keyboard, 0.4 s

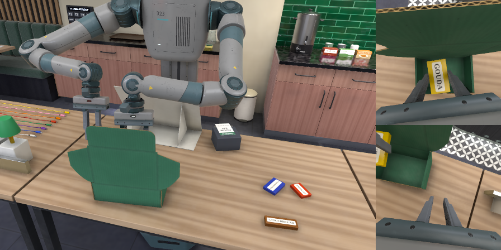R -368 573 909, -2 97 -25, -100 -1 4, 32. L -166 556 765, 1 98 -21, -100 1 1, 61. Base. Camera 724, 2 48 87, 100 -4 0

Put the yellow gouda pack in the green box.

L> a35 f65 w7 e1 x1
